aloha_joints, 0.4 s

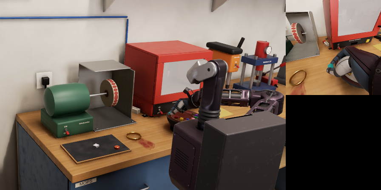R joints 122 71 -122 120 59 -42 108, 531 -216 120, 31 59 -74, 88 -47 -1, 6, tips 14 25 105, 13 52 106, 5 37 58, -8 35 51, -18 34 46. Torso joints 584. Base. Camera -725 710 733, 81 -49 -33, -49 -87 8
[2.134, 1.235, -2.130, 2.087, 1.035, -0.738, 1.881, 0.08, 0.014, 0.025, 0.105, 0.013, 0.052, 0.106, 0.005, 0.037, 0.058, -0.008, 0.035, 0.051, -0.018, 0.034, 0.046, 0.584, 0.000, 0.000, 0.000]

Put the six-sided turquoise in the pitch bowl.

[2.106, 1.363, -2.096, 1.793, 1.441, -0.639, 1.269, 0.00, 0.015, 0.031, 0.104, 0.013, 0.047, 0.104, 0.005, 0.037, 0.057, -0.008, 0.035, 0.051, -0.018, 0.034, 0.046, 0.584, 0.000, 0.000, 0.000]
